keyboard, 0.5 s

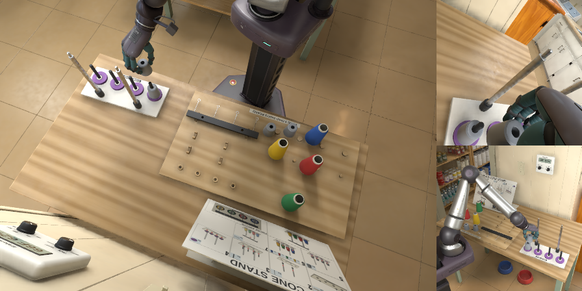R -236 714 542, 1 100 0, -73 1 -68, 33, tips 15 23 124, 21 70 125, 3 71 126, -12 65 122, -28 68 110. Base. Camera 871, 2 94 34, 100 -2 0

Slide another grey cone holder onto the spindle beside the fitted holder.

> a41 f16 s4 e1 x15
